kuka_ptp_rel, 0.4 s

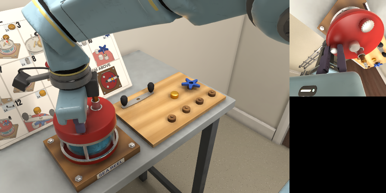R joints -71 51 -55 85 21 79 108, 496 378 130, 0 0 -100, 86 -52 0, 17. Torso joints 474. Camera 137 515 449, 62 -52 -59, -65 -76 -1

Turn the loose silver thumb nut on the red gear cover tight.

PTP_REL {A1 -5.19, A2 6.05, A3 -12.65, A4 1.77, A5 7.07, A6 7.92, A7 36.80}
GRIP(0.0)
